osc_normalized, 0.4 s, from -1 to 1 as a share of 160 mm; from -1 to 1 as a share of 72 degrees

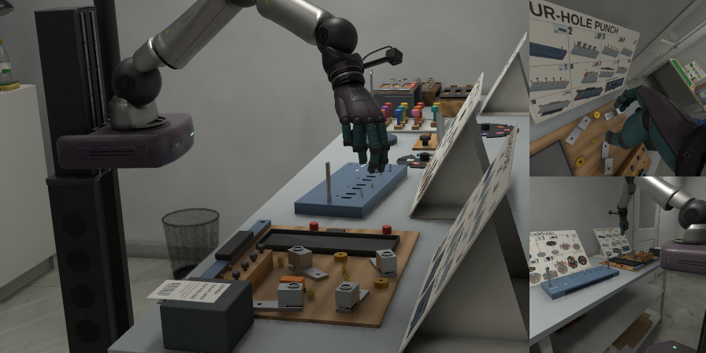R 621 -390 221, -1 0 -100, 41 -91 -1, 50, tips 15 15 124, 23 79 125, 6 79 125, -10 40 66, -22 39 60. Base. Camera 718 -1793 568, -19 95 -25, 98 18 -6

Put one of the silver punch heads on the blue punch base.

[0.073, -0.008, -0.080, -0.003, 0.000, -0.029, -0.05, 0.000, 0.000, 0.000, 0.000, 0.000, 0.000, 0.000, 0.000, 0.000, 0.000, 0.000, 0.000, 0.000, 0.000, 0.000, 0.000, 0.000, 0.000]
